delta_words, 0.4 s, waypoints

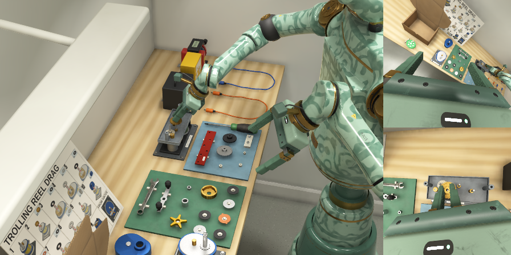R -68 1267 1631, -58 82 0, 0 1 100, 14. L 143 879 1012, -67 73 11, -8 -21 97, 110. Base. Camera 1396, -1 63 78, 100 1 0

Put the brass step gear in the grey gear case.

R down 3 close 14 L right 0 B500500500
